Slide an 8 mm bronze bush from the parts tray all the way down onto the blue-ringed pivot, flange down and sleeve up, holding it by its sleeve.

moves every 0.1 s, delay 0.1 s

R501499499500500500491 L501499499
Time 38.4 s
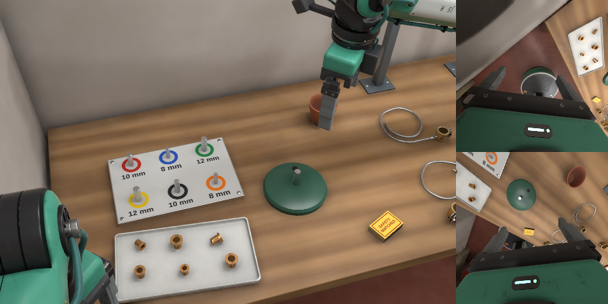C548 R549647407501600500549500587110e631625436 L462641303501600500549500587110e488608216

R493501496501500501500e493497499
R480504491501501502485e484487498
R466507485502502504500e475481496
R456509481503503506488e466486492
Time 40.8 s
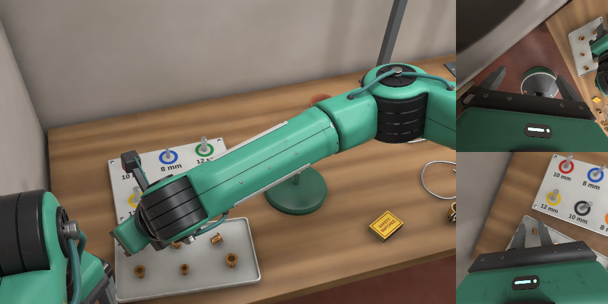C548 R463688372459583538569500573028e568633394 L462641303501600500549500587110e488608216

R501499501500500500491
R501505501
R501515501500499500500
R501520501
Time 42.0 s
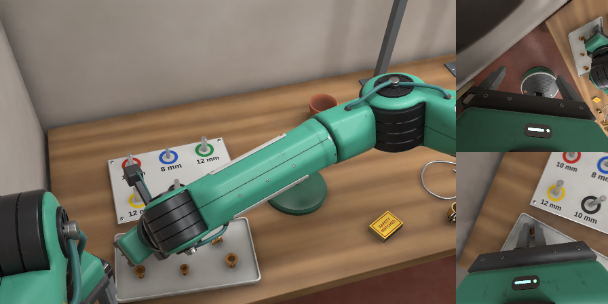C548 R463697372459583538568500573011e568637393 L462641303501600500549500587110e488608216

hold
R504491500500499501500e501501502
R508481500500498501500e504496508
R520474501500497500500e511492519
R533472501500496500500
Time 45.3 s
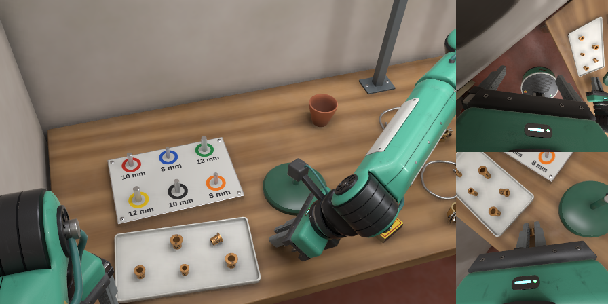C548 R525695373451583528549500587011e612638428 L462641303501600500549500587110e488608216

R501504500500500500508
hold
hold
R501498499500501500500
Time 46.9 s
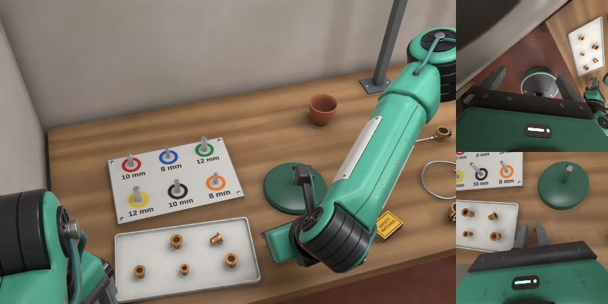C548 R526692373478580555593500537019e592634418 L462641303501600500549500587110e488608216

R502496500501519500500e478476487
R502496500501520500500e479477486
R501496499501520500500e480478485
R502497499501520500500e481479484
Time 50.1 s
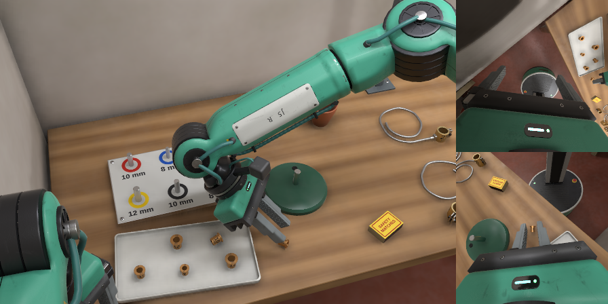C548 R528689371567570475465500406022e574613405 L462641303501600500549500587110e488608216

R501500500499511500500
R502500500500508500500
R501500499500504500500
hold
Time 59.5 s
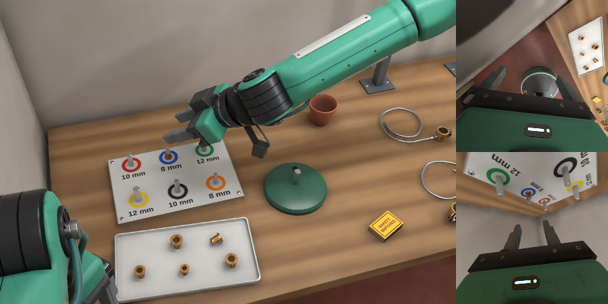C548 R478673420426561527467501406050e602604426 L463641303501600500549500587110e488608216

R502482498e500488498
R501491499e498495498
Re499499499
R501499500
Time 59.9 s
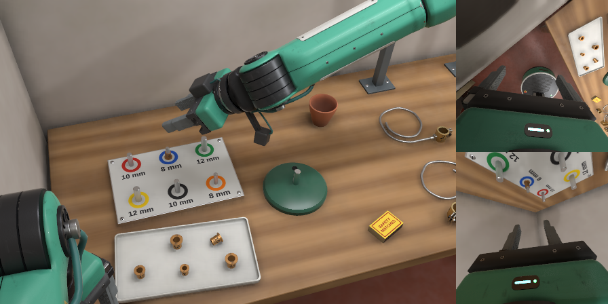C548 R478667420426562527467502406050e604599426 L462641303501600500549500587110e488609216

hold
hold
hold
hold
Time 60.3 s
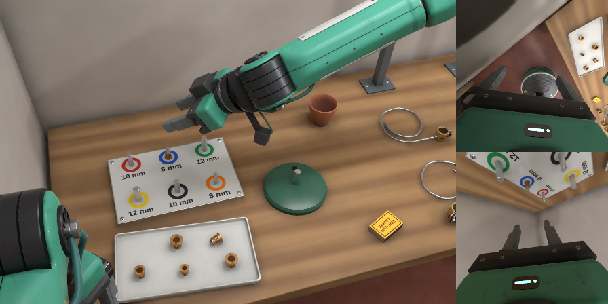C548 R478667420426562527467502406050e604599426 L462641303501600500549500587110e488609216

hold
hold
hold
hold
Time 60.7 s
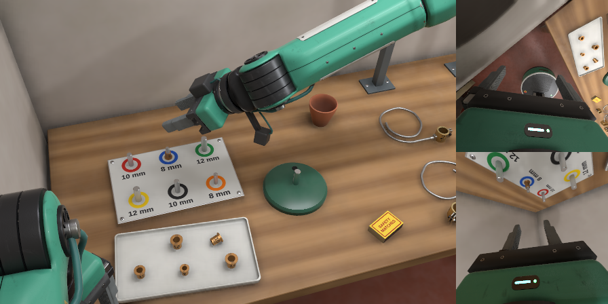C548 R478667420426562527467502406050e604599426 L462641303501600500549500587110e488609216

done
